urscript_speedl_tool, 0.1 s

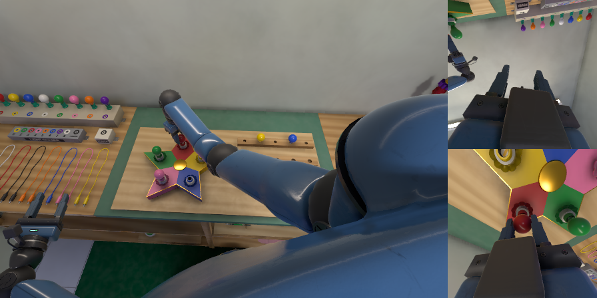R -192 725 553, 0 100 1, -67 1 -74, 37. L -531 611 230, -12 10 99, -94 -33 -8, 54. Base. Camera 1618, 0 83 56, 100 0 0

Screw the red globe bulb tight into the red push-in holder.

speedl(in_tool([0.000, 0.000, 0.000, -0.02, -0.03, 0.01]), a=5) # right
rq_move(180) # right
speedl(in_tool([0.000, 0.000, 0.000, 0.00, 0.00, 0.00]), a=5) # left
rq_move(108) # left
set_base([0.000, 0.000, 0.00])
